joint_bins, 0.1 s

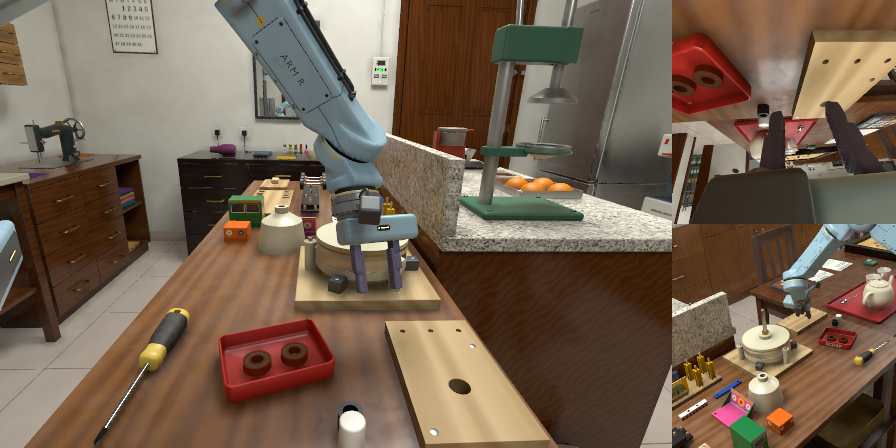R joints 25 55 13 88 -66 58 -70, 591 -249 95, -12 -40 -91, 96 -27 0, 38. Torso joints 583. Base. Camera 323 -576 312, 53 79 -31, 84 -55 2

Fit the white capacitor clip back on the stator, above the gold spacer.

129 126 120 140 122 120 141 136 128 128 128 128
